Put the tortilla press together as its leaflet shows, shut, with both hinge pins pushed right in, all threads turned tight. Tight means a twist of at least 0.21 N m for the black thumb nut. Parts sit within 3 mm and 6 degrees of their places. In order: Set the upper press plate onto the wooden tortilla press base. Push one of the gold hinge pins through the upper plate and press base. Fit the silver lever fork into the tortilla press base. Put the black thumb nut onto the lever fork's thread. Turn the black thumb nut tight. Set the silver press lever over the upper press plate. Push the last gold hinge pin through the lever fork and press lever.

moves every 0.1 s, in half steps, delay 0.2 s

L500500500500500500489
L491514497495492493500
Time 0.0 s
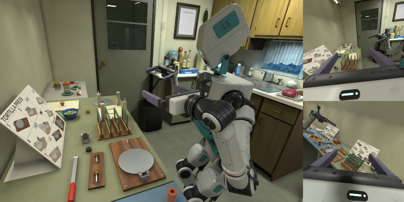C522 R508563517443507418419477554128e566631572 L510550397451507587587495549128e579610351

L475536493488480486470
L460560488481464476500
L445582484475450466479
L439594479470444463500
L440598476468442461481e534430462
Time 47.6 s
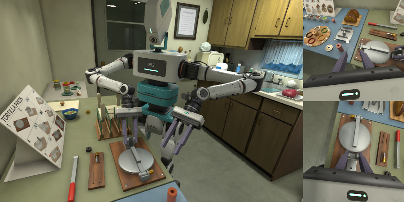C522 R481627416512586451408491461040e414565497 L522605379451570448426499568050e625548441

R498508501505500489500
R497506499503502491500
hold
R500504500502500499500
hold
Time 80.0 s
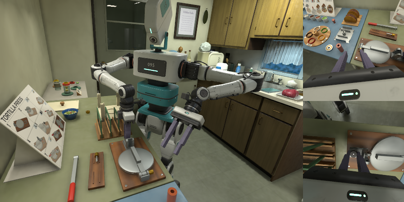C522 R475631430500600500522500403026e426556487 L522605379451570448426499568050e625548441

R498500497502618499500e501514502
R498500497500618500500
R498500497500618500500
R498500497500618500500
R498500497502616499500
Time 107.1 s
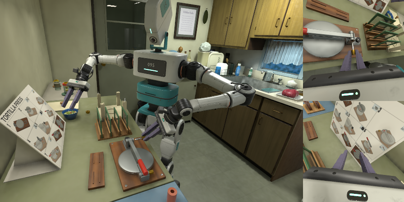C522 R383605464475571434406500535049e391550583 L496623425437575521467450580017e610560429

L491500497e491500494
L492502498
L491500494
L489500495
L488498493
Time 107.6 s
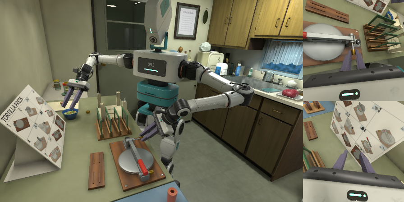C522 R383605465475571434406500535049e391550583 L494623424438575522467450580017e608560427

L487500492
L485500493
L485500493
L487498492
L488498493
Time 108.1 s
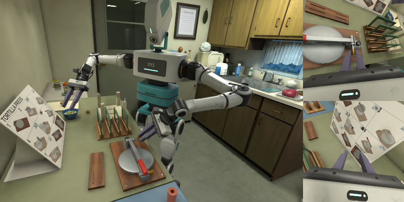C522 R383605465475571434406500535049e391550583 L491623423438575522467450580017e606561426

L485498493
L485500493
L485500493
L487498495
L488498493
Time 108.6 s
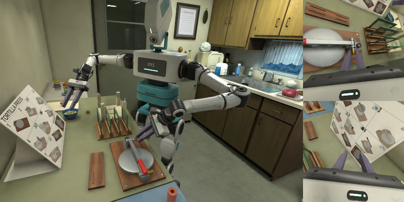C522 R383605465475571434406500535049e391550583 L488623422438575522467450580017e603562424

L485498493
L485498493
L485498493
L485498493
L483498492
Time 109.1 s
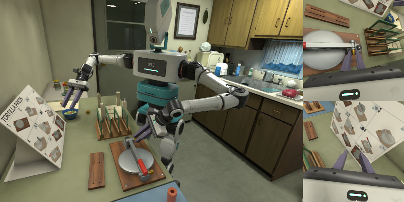C522 R384605465475571434406499535049e391550583 L487623421439576522467450580017e600562423

hold
L499500498500500500500
L499500498499498503500
hold
hold
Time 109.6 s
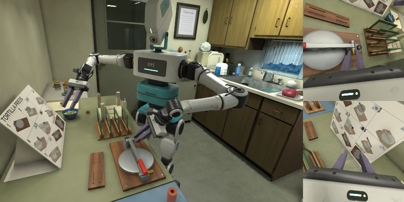C522 R383605465475571434406500535049e391550583 L486623421439576523467450580017e600562423

hold
hold
L500500500500500500500
hold
hold
hold
L500500500500500500511
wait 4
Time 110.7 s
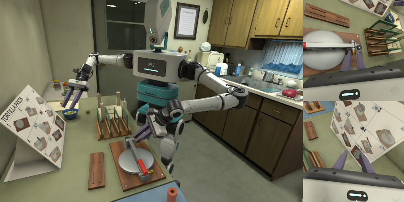C522 R383605465475571434406500535049e391550583 L486623421439576522467450580017e600562423

hold
L509480503498498504500
L522458507498498504503
L536442510
L548438510500502500509
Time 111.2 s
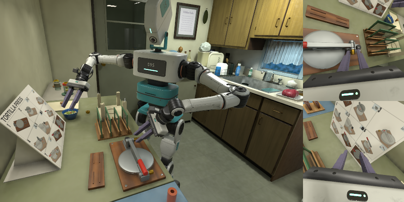C522 R383605464475571434406500535049e391550583 L489619422437575521467450580031e604560425

L565434506
L577432503502500499507
L579434502
L572442502502502499503
L556456500
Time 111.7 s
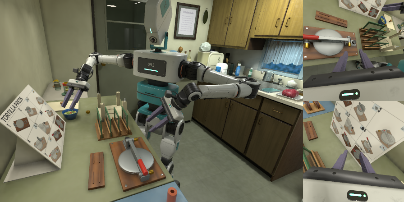C522 R383605465475571434406500535049e391550583 L507601423437575520467450580047e620552435

L539470500
L519486499
L504496499500500500500
hold
hold
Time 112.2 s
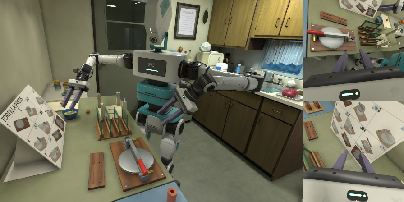C522 R383605465475571434406500535049e391550583 L516593423437575521467450580050e625548441

hold
hold
hold
hold
hold
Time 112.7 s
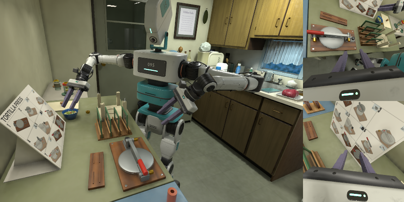C522 R383605465475571434406500535049e391550583 L516593423437575521467450580050e625548441

hold
hold
hold
hold
hold
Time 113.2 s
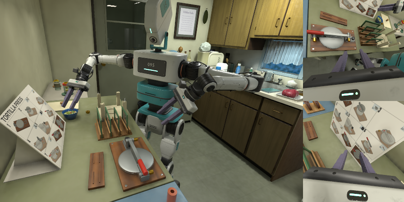C522 R383605465475571434406500535049e391550583 L516593423437575521467450580050e625548441

done
